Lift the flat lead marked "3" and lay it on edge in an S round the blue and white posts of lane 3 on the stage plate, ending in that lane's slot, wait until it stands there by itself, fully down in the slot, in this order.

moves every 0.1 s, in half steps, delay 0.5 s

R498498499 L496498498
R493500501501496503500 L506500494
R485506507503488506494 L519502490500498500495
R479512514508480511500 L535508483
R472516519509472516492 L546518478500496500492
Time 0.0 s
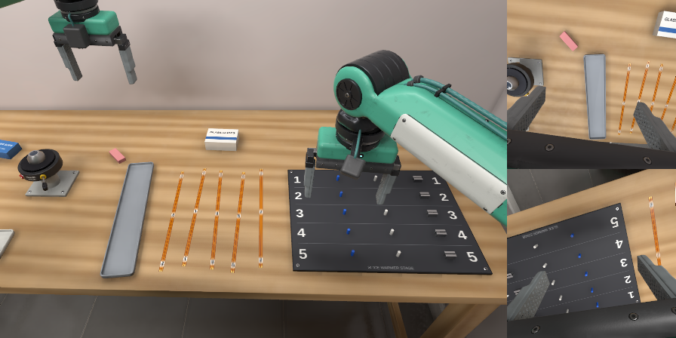C545 R537616350500600500401500513110e587574273 L422591410500600500599500486110e347550357

R465516522513468518500 L554530472
R464514524515468518489 L553538474501496498491e534510509
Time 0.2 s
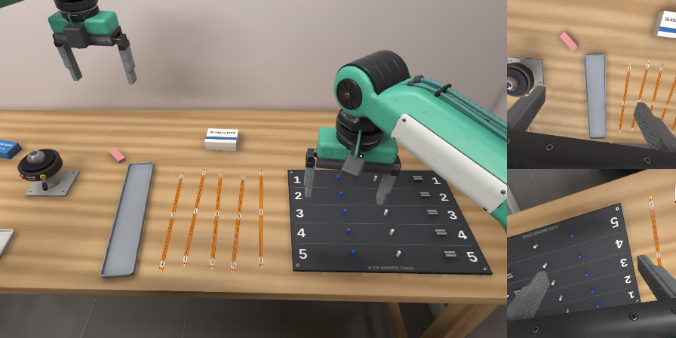C545 R536616351499600500401499511104e587574273 L424591409500600500599500486105e347550357

R467512523515468518500 L551544473501496498500e534510509
R467510523515468518487 L551550473500496500488
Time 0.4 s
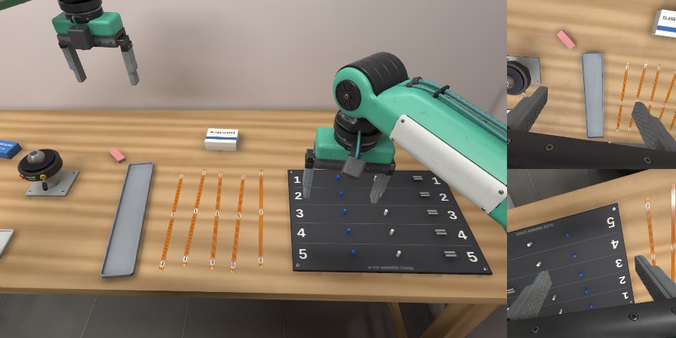C545 R534618353494600503400494502096e587574273 L428592408500600500599500487097e349550358

R467510523516468516500 L554554472500496500500
R468510521519470515487 L553558474500496500489
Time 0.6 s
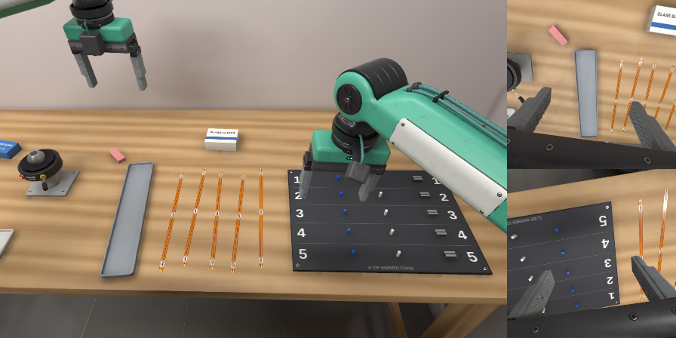C545 R531620355486599506401487490086e587576274 L434596405500600500599500488088e353551359

R468506521521470516500 L553556474501496498500
R468504521521470516488 L554556472501496498489e543524510
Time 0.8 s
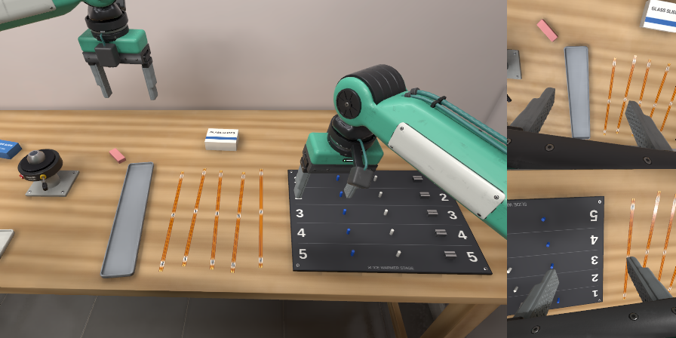C545 R528621357481598509403483480085e587577274 L438600403500600500599500490088e356552359

R468502521522470514500 L554556472500496500500e546522507
R470502522524470515489 L554558472500496500491e551526507
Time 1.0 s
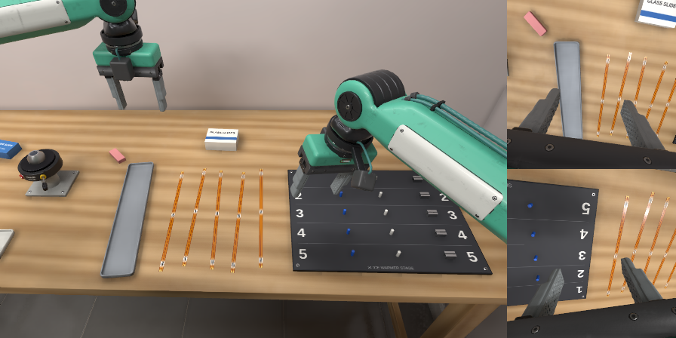C545 R525623360474596511408479468072e587578275 L444606400500600500600500491076e360554361

R471500520525472513500 L553556474e549530506
R471498520525472513492 L553558474501496498493e550530505
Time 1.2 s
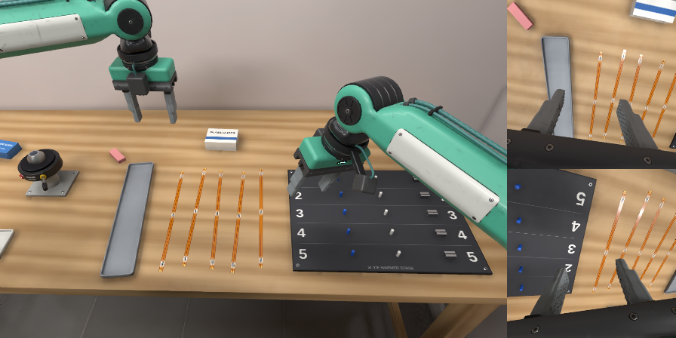C545 R521624362467593515413476456059e587580275 L450612398500600500600500493065e364557362

R471496520526472512500e500504504 L553558474
R473496520527474513496e499508506 L551554473501496498496
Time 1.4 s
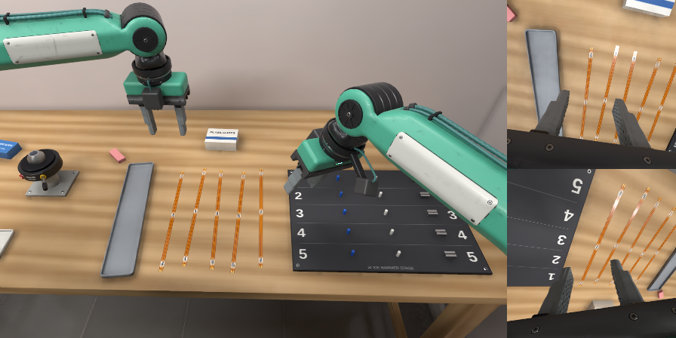C545 R518624365460590518420475445047e587581275 L456618395499600500600501494054e369559363

R473494520528476511500 L545556477500496500500
R474494518530476512500 L537554482500496500500
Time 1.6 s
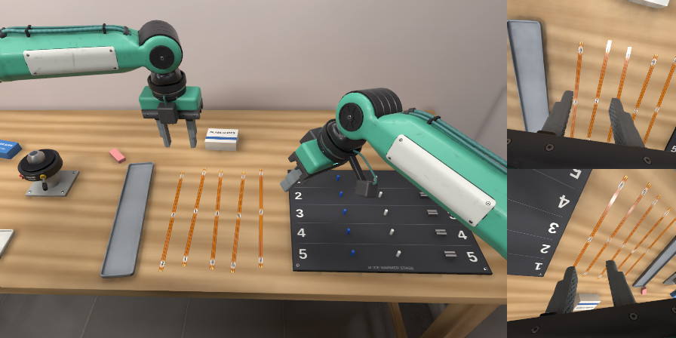C545 R515624368452585522430477433028e587583275 L463626392500600500600500496038e374562363

R477494517528478511500 L524550486500496500500
R481494514525482509500 L515538490
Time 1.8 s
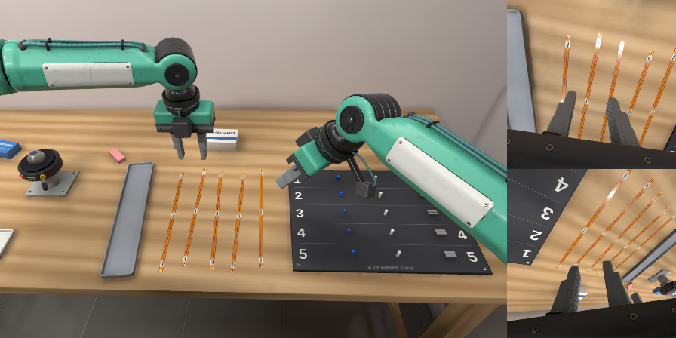C545 R513624369447582523436480426028e587583276 L468631390500600500600500497038e379565363

R484492509519486506500 L506528494501498498500
R488494505514490503500 L502520496
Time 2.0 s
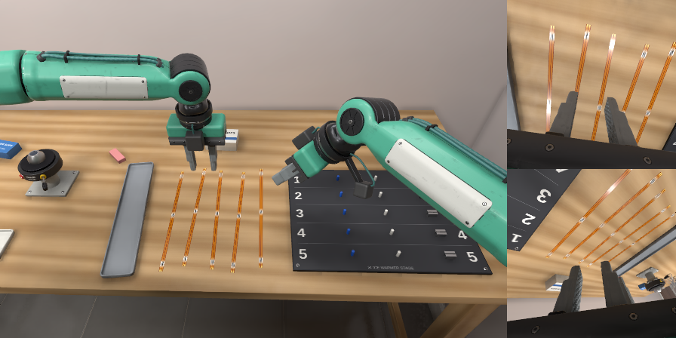C545 R509624372440575527446487417024e587585276 L474639387499600500600501499034e384567364

R494496503508494502500 L498512499
hold
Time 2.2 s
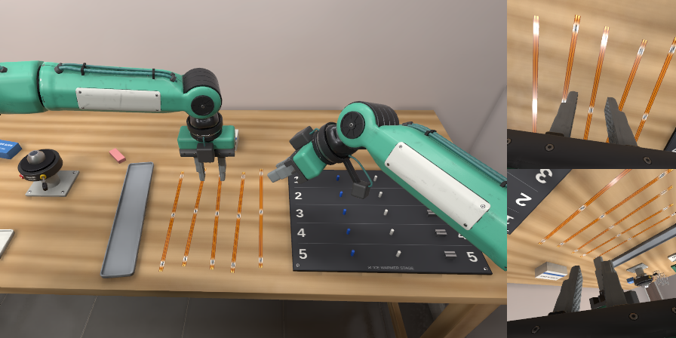C545 R508624374436571529452492413024e587586276 L476643386499600500600501500034e387571364

hold
hold
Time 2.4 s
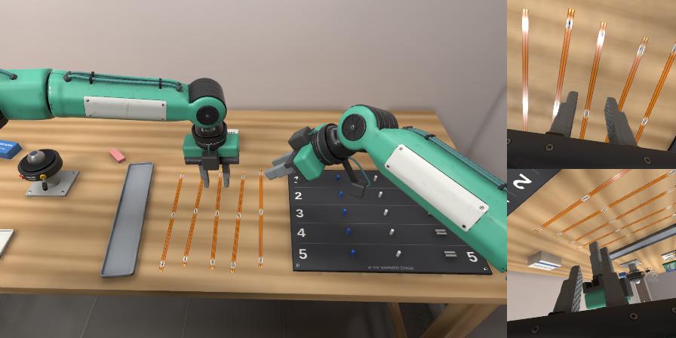C545 R506623375433567530457497410024e587588277 L477646386500600500600500501034e388573364

hold
hold
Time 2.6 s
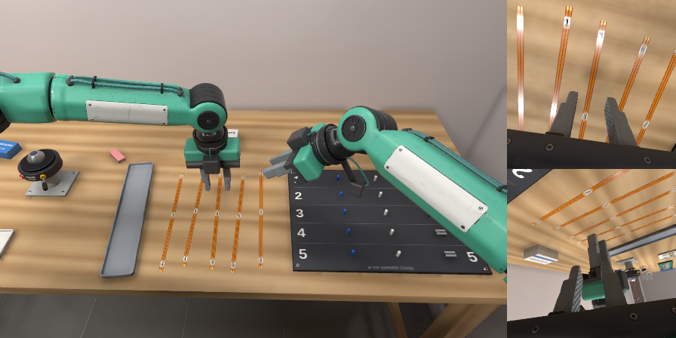C545 R506623376431566531459500409024e587588277 L477648386500600500600500501034e388574364

R496496495 L497496496
L496494495
hold
R496496498
hold
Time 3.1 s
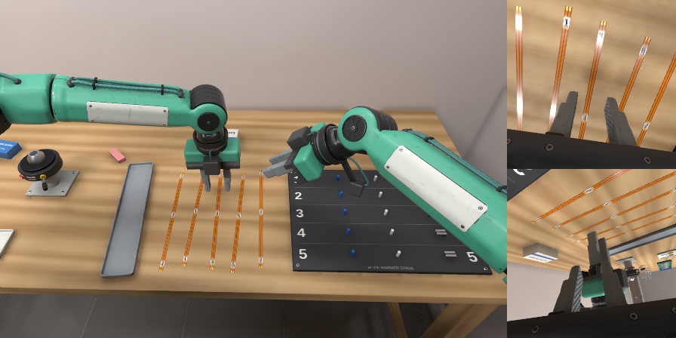C545 R506623376431565531459500409024e587588277 L477648386500600500600500501034e388574364

L498500499500498500497
R498498499509492496500 L498506499
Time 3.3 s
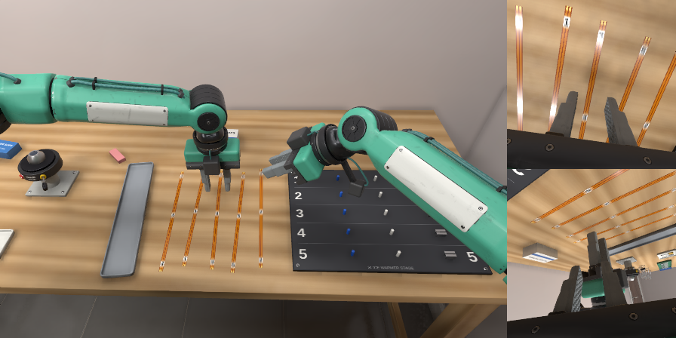C545 R505623375431565531459500409024e587588277 L477647385500600500600500501034e388574364

R498498499525476488500 L498516499500500500500
R498498499546458479500 L496524498500502500497e504512500
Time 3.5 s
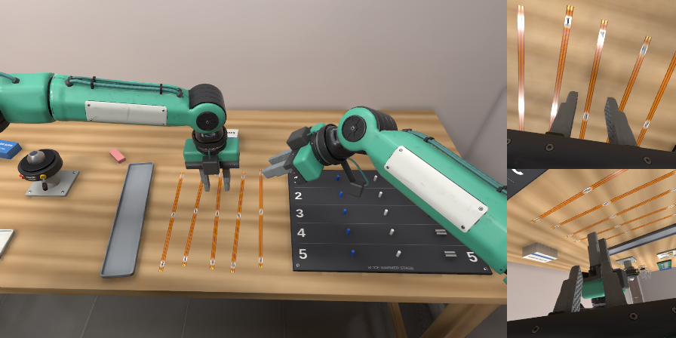C545 R505622375431565531459500409024e587588277 L477647385500600500600500501034e388574364

R496498498563442473500e500504500 L496524498
R497498496573432467500 L498522499500500500497
R496498498577428464500 L498520499
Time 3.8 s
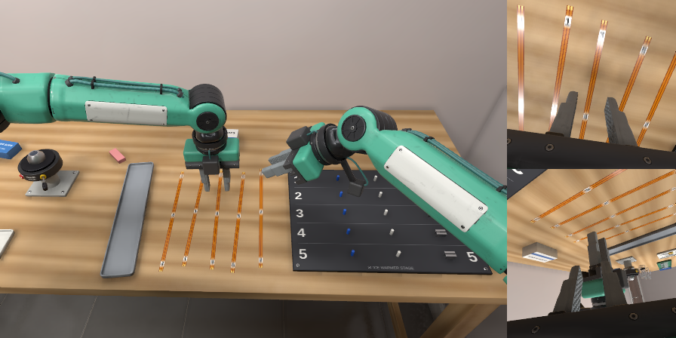C545 R505622375431565531460501409024e587588277 L477648386500600500600500502031e388574364

R498500499574428465500 L498516499500500500497
R498498499571432466500 L498512499
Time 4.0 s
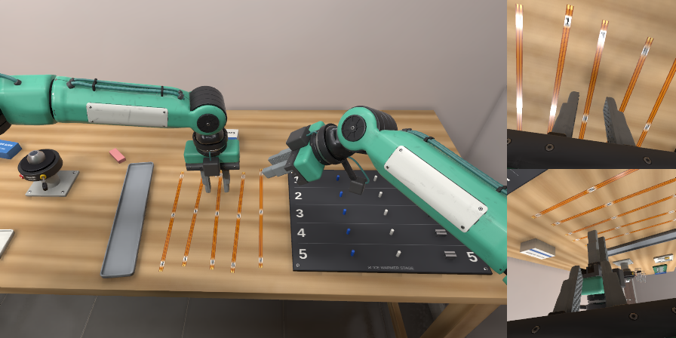C545 R505622375431566531471514405024e587589277 L477650386500600500600500501028e388575364

R499498497561442472500 L496506498501500498497
R498498499547456480500e501502503
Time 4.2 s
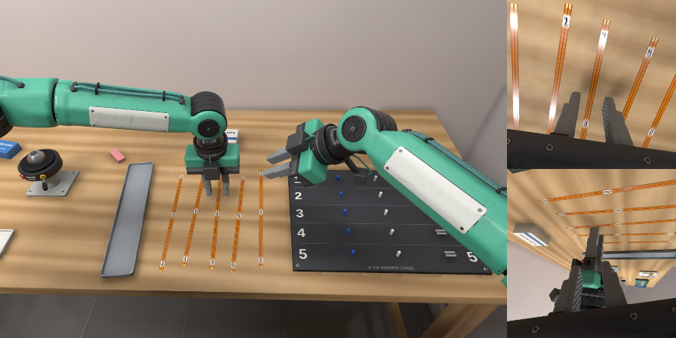C545 R505622375431565531495538408024e587589277 L477653386500600500600500501025e389576364

R498498499530474487500 L496504498500500500497
R498496499513488493500
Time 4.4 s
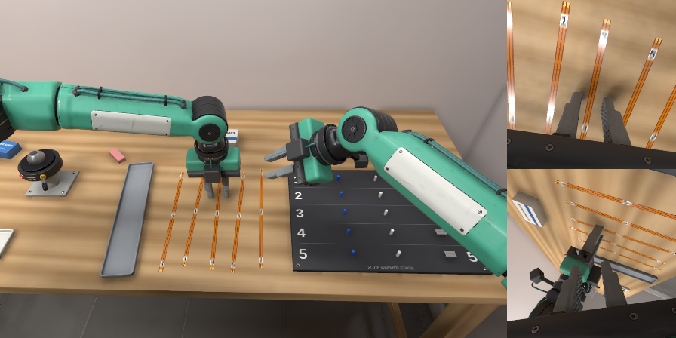C545 R505623375431565531524561425024e587591277 L477655386500600500600500501022e389578365

L498504499500500500497
R498500499500500500500
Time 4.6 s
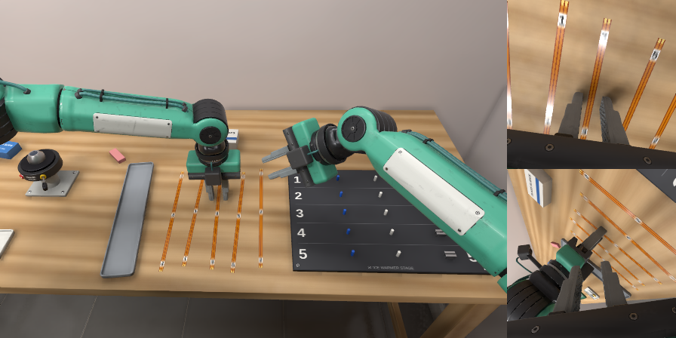C545 R505622375431566531547573451024e587593277 L477656386500600500600500501019e389578365

L498504499500500500497
hold
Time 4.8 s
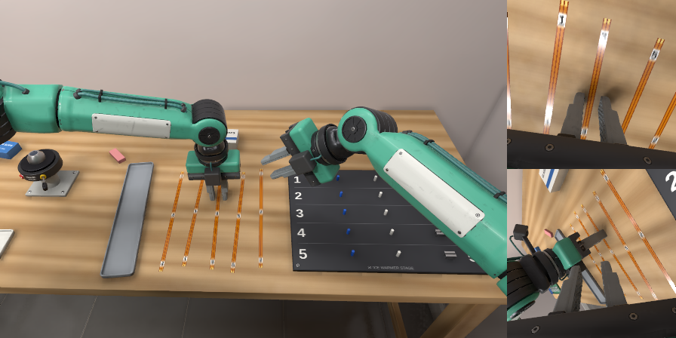C545 R505623375431565531558576469024e587592277 L477656386500600500600500501016e388578365

L498504499500500500497
hold
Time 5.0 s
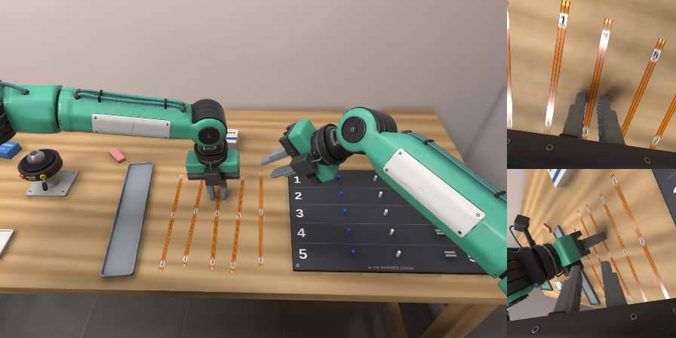C545 R505622375431566531560576473024e587592277 L477656386500600500600500501013e389578365

hold
L498496499
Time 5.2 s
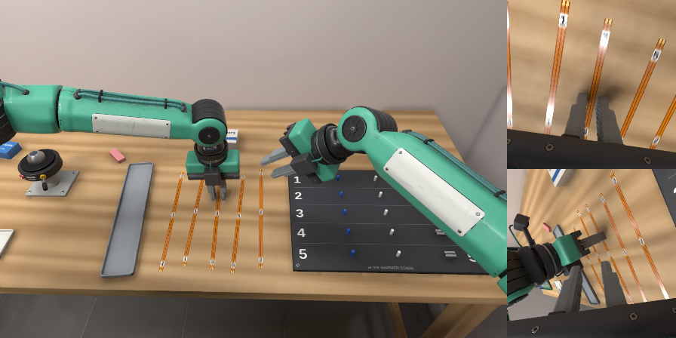C545 R505623375431565531560576473024e587592277 L477656386500600500600500501010e389578365

R497496501501500503500 L498484499
R497492501503500506500 L498462499e499480497
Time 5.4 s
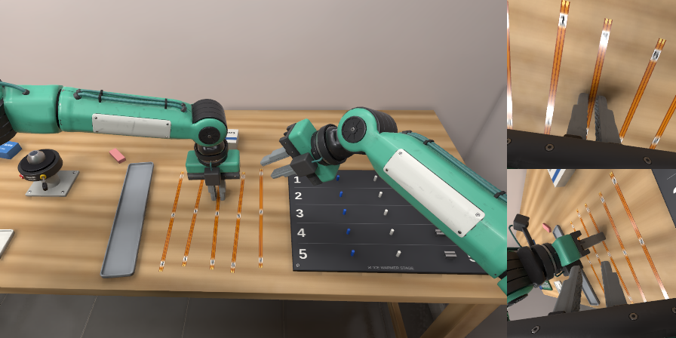C545 R505623375431565531560576473024e587592277 L477656386500600500600500501009e389578365

R499490502505500507500 L497442496e500466496
R499490502505500512500 L497424496
R499490506507500515500 L498410499
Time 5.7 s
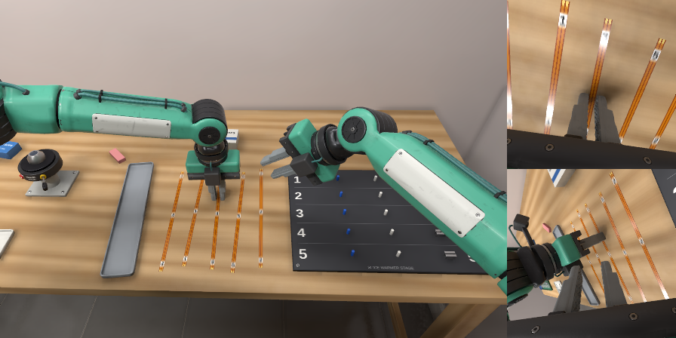C545 R505623375431565531560576473024e587592277 L477656386500600500600500501009e389578365

R498488508508500518500 L500402500500504500500
R497486510510502519500 L498400499500508500500e502454488
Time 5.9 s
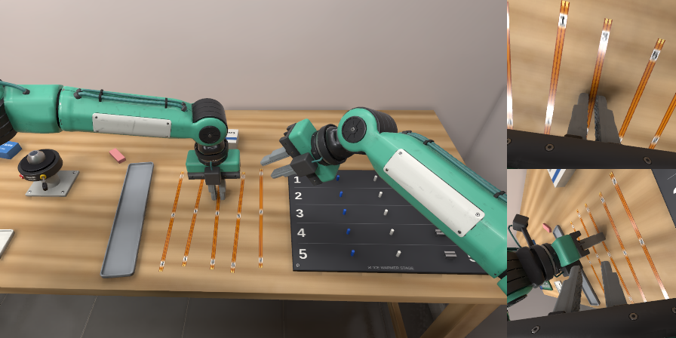C545 R505622376430564531559577473024e588592277 L477654386500600500600500501009e388576364

R491484513509502521500 L498400499500514500500e503454486
R478482520510500524500 L496404498500522500500e504464489
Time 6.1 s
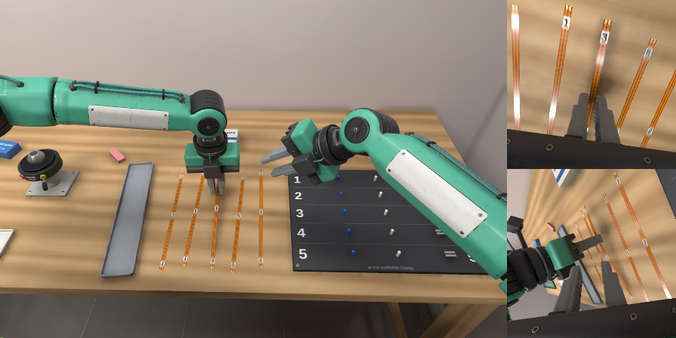C545 R505621376428562532556579475024e588593276 L477647386500600500600500501009e388572364

R461480529513500526500 L496432498500528500500e504480493
R451480535512500527500e485548535 L497462501500532500500e505492496
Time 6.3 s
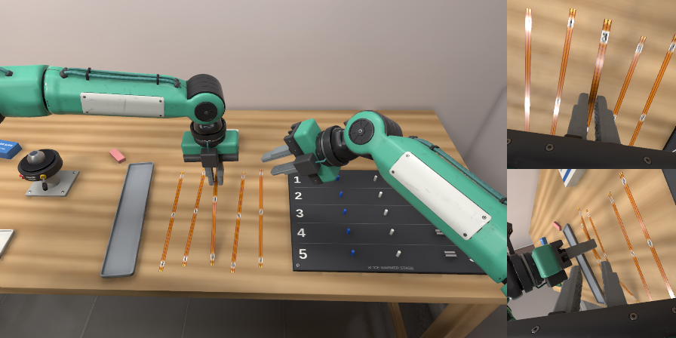C545 R505621377424556534551583477024e588594275 L477637386500600500600500501009e387567363

R449482534513500526500e482562538 L498484499500532500500
R451486530512500525500e479562539 L499494497500528500500
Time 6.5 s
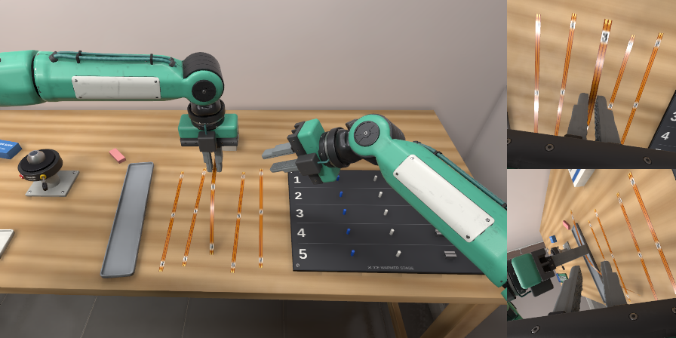C545 R505619379420547537543588480024e588596274 L477624386500600500600500495009e387562361

R457488524509502521500e478560531 L497498496500522500500
R463490518507502515500e478554527 L496498498500518500500
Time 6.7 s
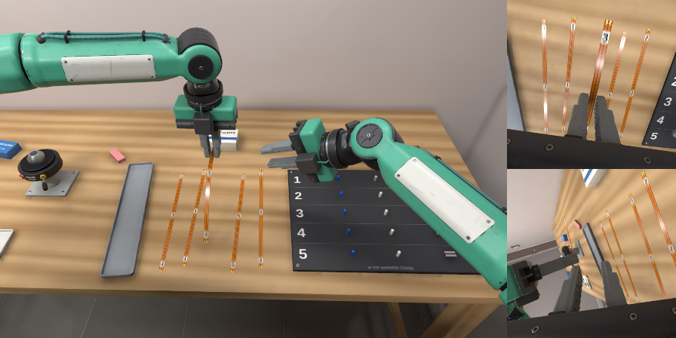C545 R503617381417540538537591483024e587598277 L477617386500600500599500488009e387559361

R474494511504500509500e482540520 L496498498500514500500
R483496507503500506500e487528516 L498498499500510500500
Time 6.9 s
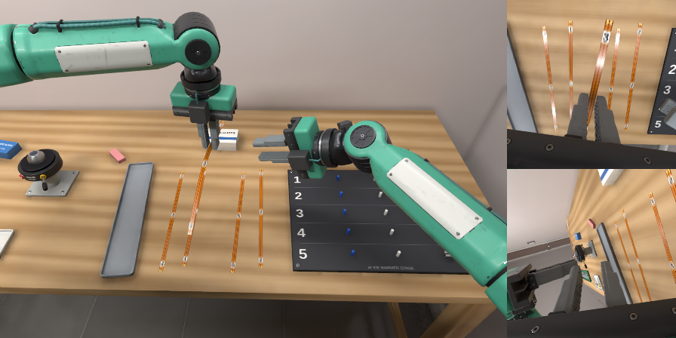C545 R496615386413528540526596489024e585604281 L477614386500600500596500473009e387558360

R490498501e493516508
R496498500e495510504
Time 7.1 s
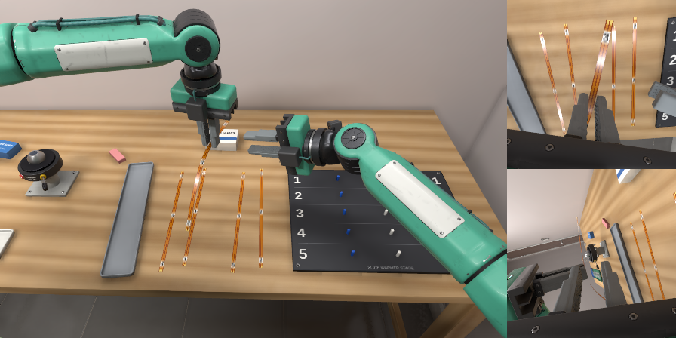C545 R492614389411520541518598492024e583610284 L477614386500600500594500465009e387559361

Re498502504 L497498496
hold
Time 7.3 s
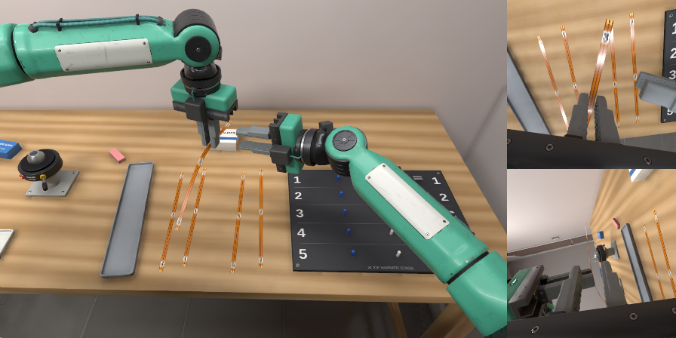C545 R489613390410516541514599493024e582614286 L477614386500600500592500460009e387559361

hold
hold
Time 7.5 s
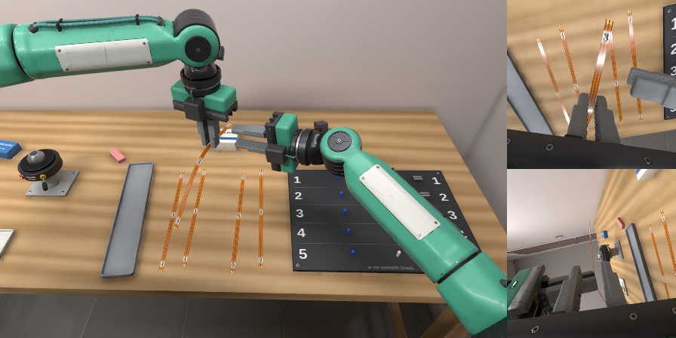C545 R488613391410514541513599494024e581616287 L477614386500600500591500458009e387559361

hold
R485502503e491514513
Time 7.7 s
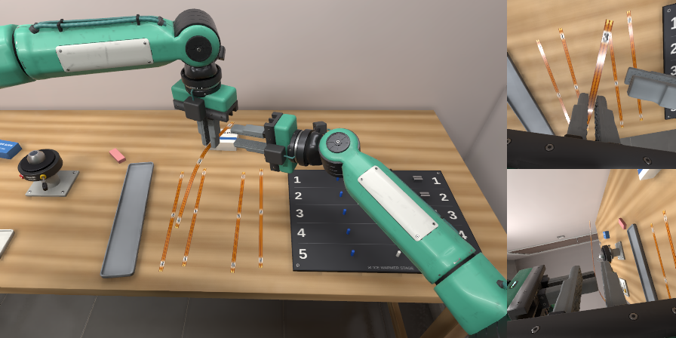C545 R488613391410514541512599494024e581616287 L477614386500600500591500458009e387559361

R472506510500500500496e480530523
R465506513e476536528
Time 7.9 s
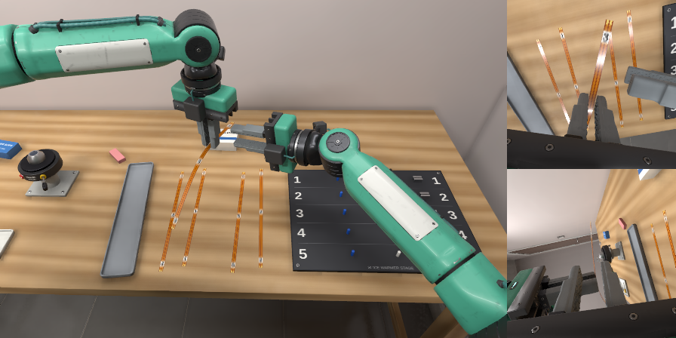C545 R488613391410514541512599494024e581616287 L477615386500600500591500458009e387559361

R465504513500500500496e476532528
R472502510e483520523
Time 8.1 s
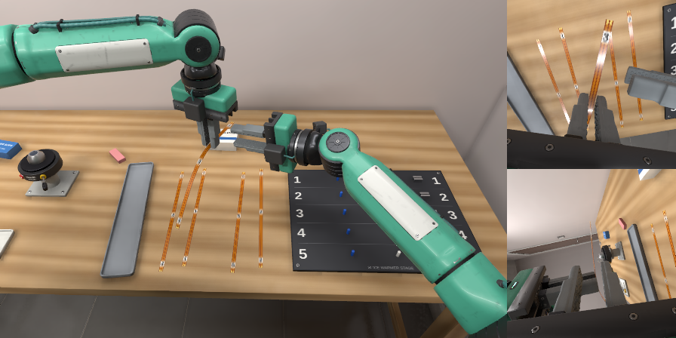C545 R488613391410514541512599494024e581616287 L477614386500600500591500458009e387559361

R481500506
R490500501
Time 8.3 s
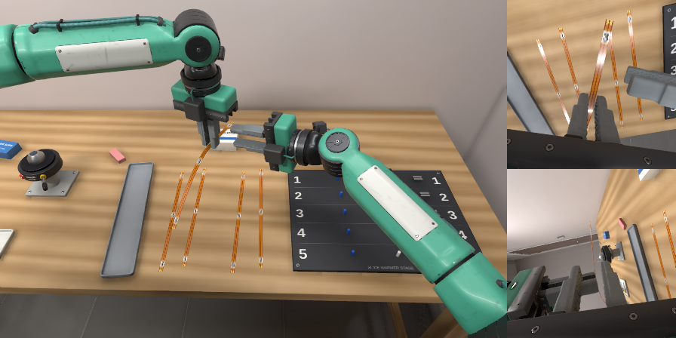C545 R485614392410514541512599494020e579619289 L477614386500600500591500458009e387559361

hold
hold
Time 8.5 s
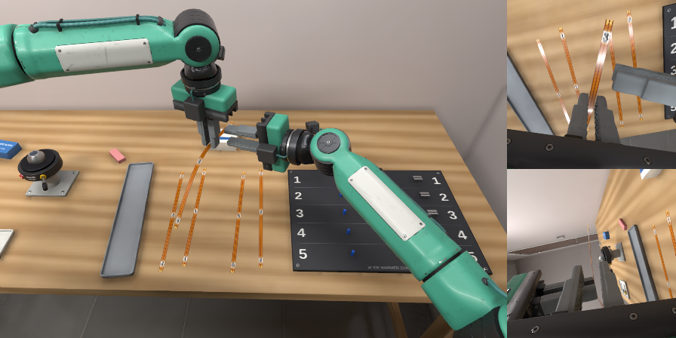C545 R482615393410514541512599494016e577622291 L477614386500600500591500458009e387559361

R496496498500500500494
hold
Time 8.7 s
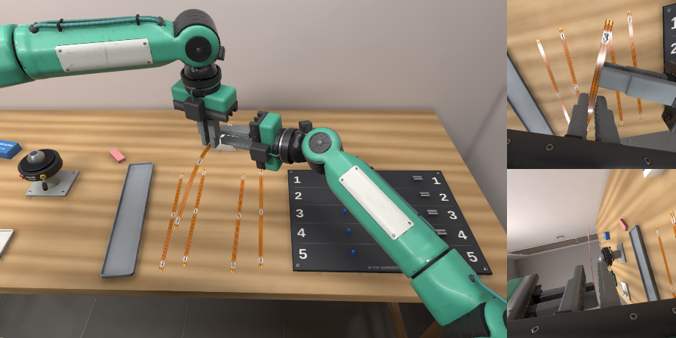C545 R480615394410514541512599494016e576623293 L477615386500600500591500458009e387559361

hold
hold
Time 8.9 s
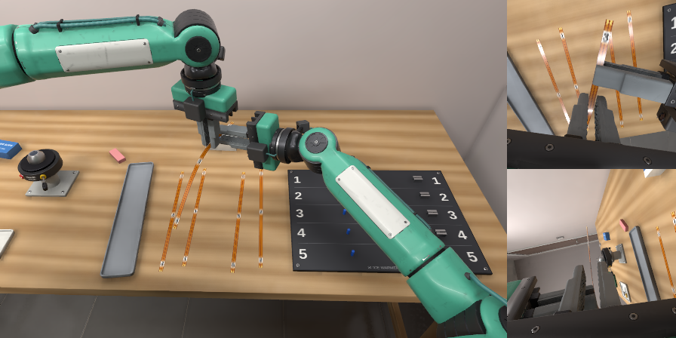C545 R480615394410514541512599494016e576623293 L477614386500600500591500458009e387559361

R498498499501500498491
hold
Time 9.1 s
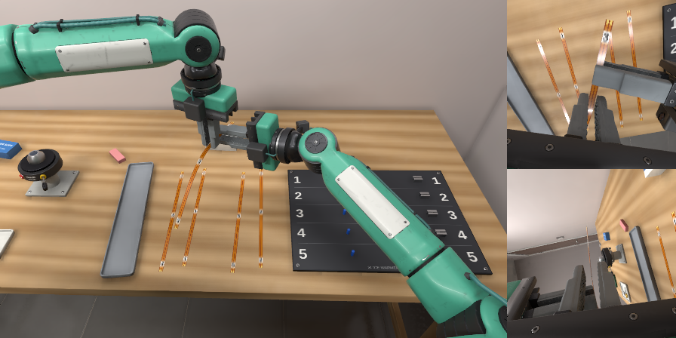C545 R480615394410514541512599494015e576623293 L477614386500600500591500458009e387559361

hold
hold
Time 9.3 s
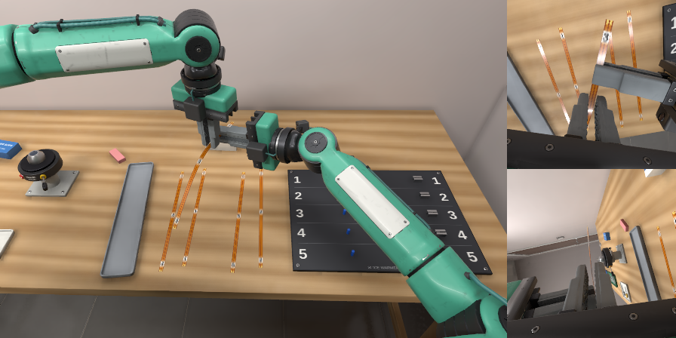C545 R480615394410514541512599494009e576623293 L477614386500600500591500458009e387559361

L498498499500500500515
hold
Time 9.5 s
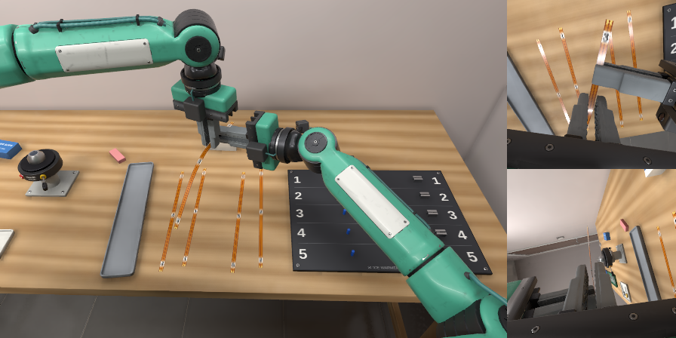C545 R480615394410514541512599494001e576623293 L477614386500600500591500458009e387559361

hold
L497498496
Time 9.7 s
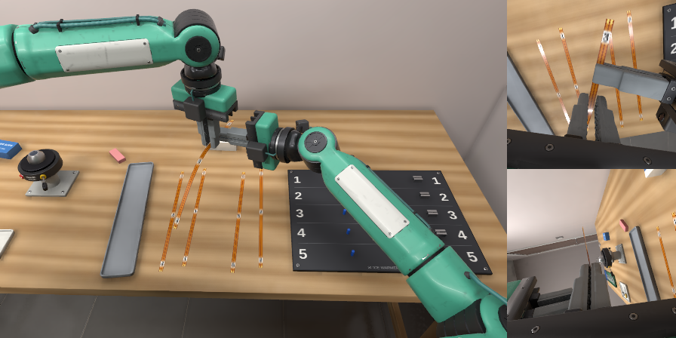C545 R480615394410514541513599494001e576623293 L477614386500600500591500458009e387559361

hold
hold
